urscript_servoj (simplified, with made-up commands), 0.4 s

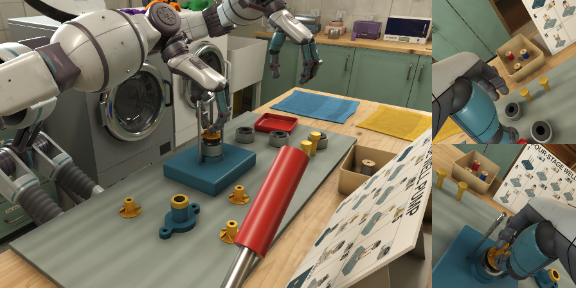R joints 143 50 -84 123 -112 97 -97, 695 -156 1048, 6 -1 -100, 97 -24 6, 8, tips 23 46 152, 34 74 154, 8 75 154. L joints 145 37 -84 93 81 -79 43, 838 84 1124, 0 0 -100, -97 25 0, 62, tips 21 -17 153, 33 -99 155, 9 -99 155. Torso joints 270. Camera 988 -890 1374, -32 84 -44, 93 36 1
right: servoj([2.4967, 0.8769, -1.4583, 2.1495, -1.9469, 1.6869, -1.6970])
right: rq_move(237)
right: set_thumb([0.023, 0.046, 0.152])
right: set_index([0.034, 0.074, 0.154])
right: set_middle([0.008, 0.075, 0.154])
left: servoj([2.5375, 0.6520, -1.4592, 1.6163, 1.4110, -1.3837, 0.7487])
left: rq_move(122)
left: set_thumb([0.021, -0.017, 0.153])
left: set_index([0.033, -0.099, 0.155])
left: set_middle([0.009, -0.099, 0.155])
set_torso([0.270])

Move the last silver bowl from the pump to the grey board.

right: servoj([2.5843, 0.8459, -1.4030, 2.0709, -1.8559, 1.7452, -1.7608])
right: rq_move(255)
right: set_thumb([0.025, 0.074, 0.140])
right: set_index([0.031, 0.061, 0.149])
right: set_middle([0.008, 0.061, 0.148])
left: servoj([2.5949, 0.6643, -1.4266, 1.6885, 1.4600, -1.4582, 0.8056])
left: set_middle([0.009, -0.100, 0.155])
set_torso([0.271])
